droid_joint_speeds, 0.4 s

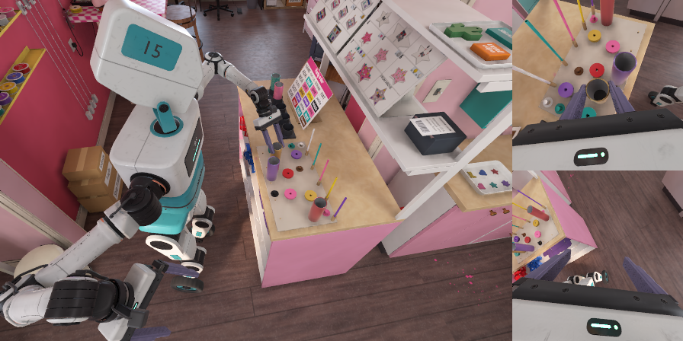R joints 95 127 -49 120 -56 104 -150, 211 -466 1191, 42 19 -89, -33 -88 -34, 128. L joints 70 83 -75 126 -93 53 -2, 442 253 985, 40 -40 -82, -70 -71 1, 53. Torso joints 401. Base. Camera 378 -573 1878, -2 61 -80, 100 9 4

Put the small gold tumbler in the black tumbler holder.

[0.00, 0.00, 0.00, 0.00, 0.00, 0.00, 0.00, 0.00, 0.15, 0.07, 0.17, 0.03, 0.15, 0.23, 0.10, 0.67, 0.000, 0.000, 0.000, 0.000]
